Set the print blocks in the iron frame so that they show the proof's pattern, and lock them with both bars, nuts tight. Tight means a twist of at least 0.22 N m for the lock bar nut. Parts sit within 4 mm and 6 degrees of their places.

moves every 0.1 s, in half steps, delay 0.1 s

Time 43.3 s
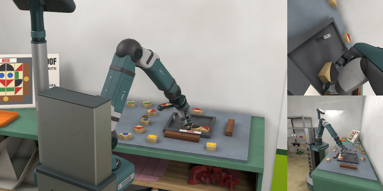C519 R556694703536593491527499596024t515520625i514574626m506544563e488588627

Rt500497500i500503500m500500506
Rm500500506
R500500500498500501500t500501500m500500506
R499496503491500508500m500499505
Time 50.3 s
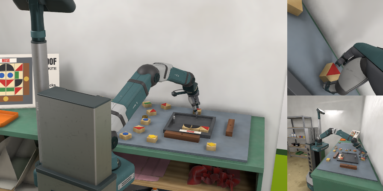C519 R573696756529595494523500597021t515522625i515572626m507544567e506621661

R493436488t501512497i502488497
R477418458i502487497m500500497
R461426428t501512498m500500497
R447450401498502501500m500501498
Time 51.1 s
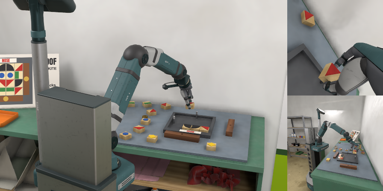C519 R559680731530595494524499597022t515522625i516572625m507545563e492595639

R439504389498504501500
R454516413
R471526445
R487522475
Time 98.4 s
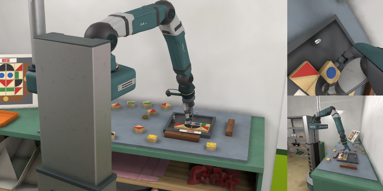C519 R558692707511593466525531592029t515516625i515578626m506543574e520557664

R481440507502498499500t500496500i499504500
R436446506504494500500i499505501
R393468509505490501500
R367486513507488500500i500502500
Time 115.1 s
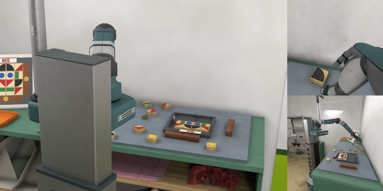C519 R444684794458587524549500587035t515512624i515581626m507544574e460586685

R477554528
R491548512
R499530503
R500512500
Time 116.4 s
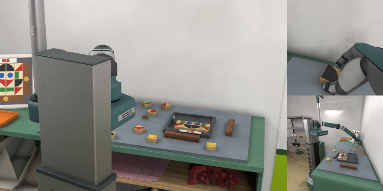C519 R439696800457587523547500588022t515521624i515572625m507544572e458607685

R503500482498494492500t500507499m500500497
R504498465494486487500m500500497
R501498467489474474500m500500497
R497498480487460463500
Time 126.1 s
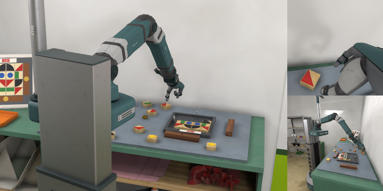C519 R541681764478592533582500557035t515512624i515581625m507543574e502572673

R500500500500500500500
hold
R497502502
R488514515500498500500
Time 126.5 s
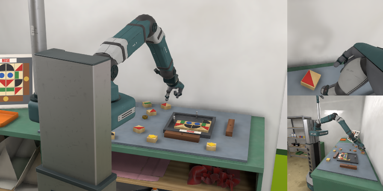C519 R540681764478592533582500557035t515512624i515581625m507543574e502572673

R477528531500494500500
R467542541500494500500
R465552542500494500500
R477554528500496500500
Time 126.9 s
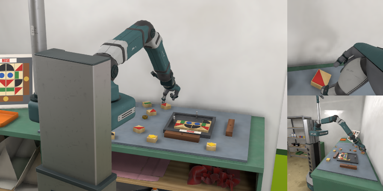C519 R535688771476592532580500560035t515512624i515581625m507543574e500579676

R489548513
R498528501
hold
R500500500
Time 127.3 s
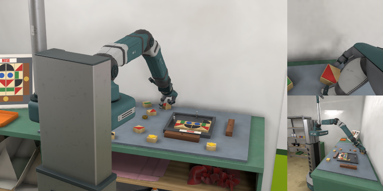C519 R533696773475592531579500562035t515512624i515581625m507543574e499588678

hold
R500500500500500500500t500506500i500494500
Rt500512500i500488500
Rt500512500i500488500
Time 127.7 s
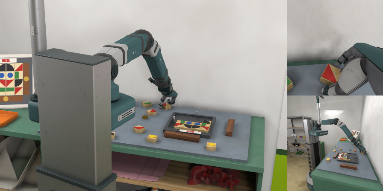C519 R533696773475592531579500562031t515515625i515578625m507543574e499589678

Rt500501500i500499500
Rt501503499i501496499m500500498
Rm500500497
R500500500499498498500t501506499i501495499m500500497
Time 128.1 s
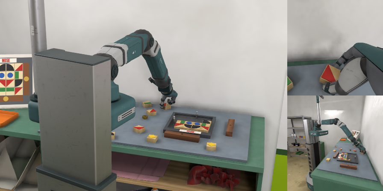C519 R533696773475592531579500562023t515520624i515572625m507544573e499588678

R499498503491488494500m500500497
R500498504484478486500m500500497
R499498505479464478500m500500497
R496498505476456472500m500500497
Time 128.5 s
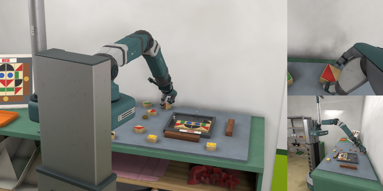C519 R533696774479595522572500570022t515521624i516572625m507544569e499589678

R494498506476450468500
R494500506480448468500
R493500504484448465500
R492500502485448464500
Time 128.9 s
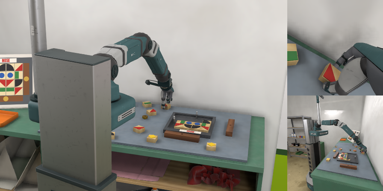C519 R533696774498600502542499591022t515521624i516572625m507544567e498592679

R491502501490448464500
R493502500493450462500
R495502499497454464500
R495502499499462468500
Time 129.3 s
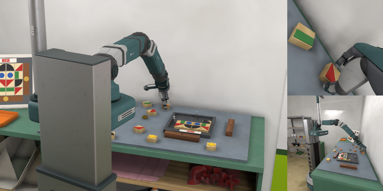C519 R532696774524597499507499600022t515521624i516572625m507544567e496592680

R495502499499476479500
hold
hold
hold
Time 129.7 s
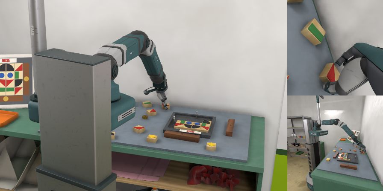C519 R532696774536593503492500600022t515521624i516572625m507544566e495590680

R502472496t500508499i500492499m500501499
R507442489500502500500t500509498i501490498m500501498
R523420469500506500500t500510498m500501498
R540424443500510500500i501490498m500500498
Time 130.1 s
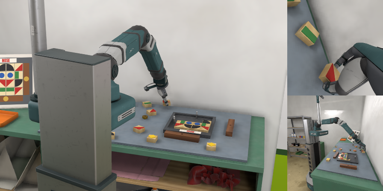C519 R533689772536593503493500600022t515521624i515571625m507545565e495584679

R557448421498514501500m500500498
R570478403498518501500
R575496396498518501500
R576500395500518500500
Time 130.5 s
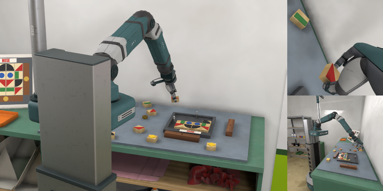C519 R545680755535593499503499600022t515521624i515571625m507545563e500568672

R576500395500520500500
R576500395498520501500
R576500397498520501500
R570504403498520501500
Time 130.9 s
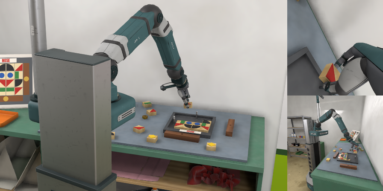C519 R560680734535593494517499599022t515521624i515571625m507545563e507561664

R551514426500514500500
R535524453499508498500
R519520477499504498500
hold
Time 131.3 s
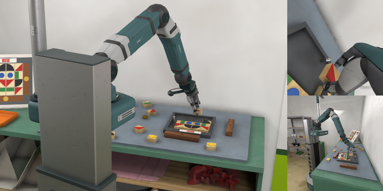C519 R569683721535593491526500597022t515521624i515571625m507545563e514560659

hold
hold
hold
R500522500
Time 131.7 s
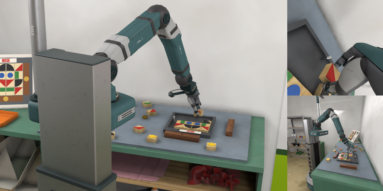C519 R569683720535593491526500596022t515521624i515571625m507545563e514560659

R499546498498500501500
R501554497
R503544498
R508526498
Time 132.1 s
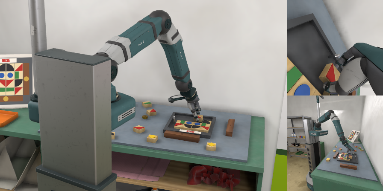C519 R569692720534593490526501596022t515521624i515571625m507545563e516566660

R511508498501500497500t500508499i501492499
R508500498t500503500i500497500
Rt500499500i500501500
Rt500497500i500503500
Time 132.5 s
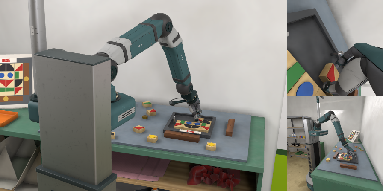C519 R571694720535593490526500596023t515521624i515572625m507545563e517569661

Rt500497500i500503500
hold
Rt500498500i500502500m500499503
Ri500502500m500499507
Rm500499508
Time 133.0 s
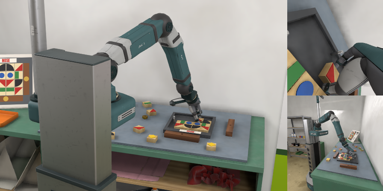C519 R571694720535593490526500596027t515518624i515575625m507544563e518569661

Ri500501500m500500506
R501500502498500501500m499500505
R502496503493502507500
R500494504486502516500
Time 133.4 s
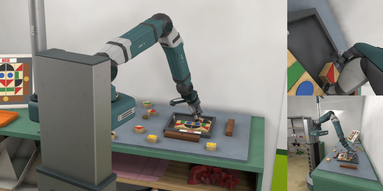C519 R571694720535593490526500596028t515517624i515577625m507543572e518569661

R500490507477502524500
R501488509472502527500
R501488509473502526500
R500492504478504521500
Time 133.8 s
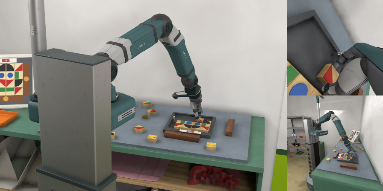C519 R571692720521595476526518595028t515517624i515577625m506543574e518570661

R499494494487502513500
R498498482
R499500475
R498502473499500498500
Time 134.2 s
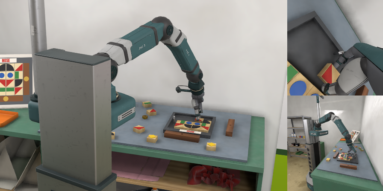C519 R570691719511593466525531592028t515517624i515577625m506543574e518572662

R499502475
R498500478
R500500484
hold
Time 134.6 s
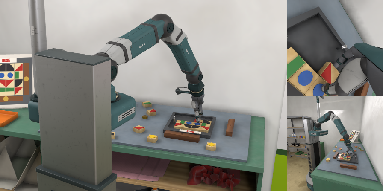C519 R570691714512593465525531592029t515517624i515577625m506543574e519569660

R501502497
hold
R500502500i501497500
R502500508i501496500
R504492514500498500500
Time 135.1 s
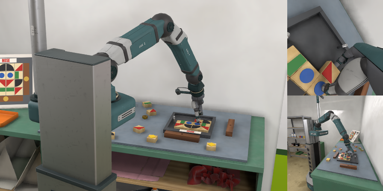C519 R570691713512593465525531592030t515517624i515579625m506543574e519569660

R498464513501496497500i500497500
R483440515502492496500t500496500i500504500
R443444533509478488500
R401468553514464480500i500505500
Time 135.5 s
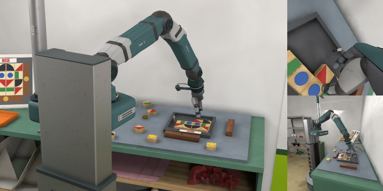C519 R569685716515593466523530593029t515516624i516576625m506543574e517565659

R378488565518456475500t500498500
R373498568519454474500
R373502568521454473500
R371504569522456475500
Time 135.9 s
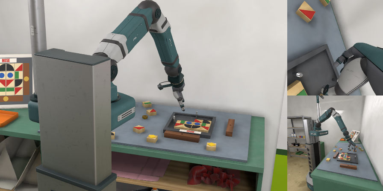C519 R548681729537592485499517599035t515513624i516581625m506543574e504556664

R371504569522458475500
R375506565523460476500
R397504554520466479500
R418504543516474483500
